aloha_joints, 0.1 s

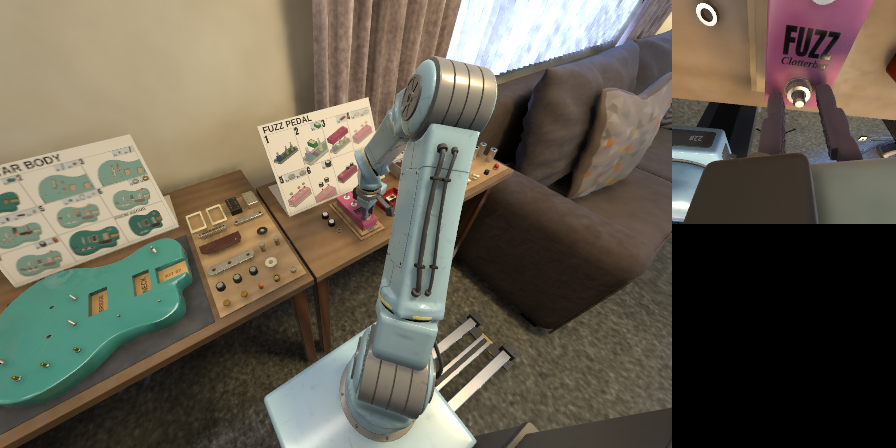R joints 49 32 21 114 -29 43 -48, 444 -244 867, 0 1 -100, 35 -94 -1, 26. Torso joints 458. Camera 7 142 1446, 58 -37 -73, -54 -84 0
[0.850, 0.555, 0.370, 1.996, -0.506, 0.759, -0.836, 0.37, 0.458]

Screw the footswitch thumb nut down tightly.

[0.946, 0.573, 0.487, 2.002, -0.620, 0.785, -1.254, 0.37, 0.458]
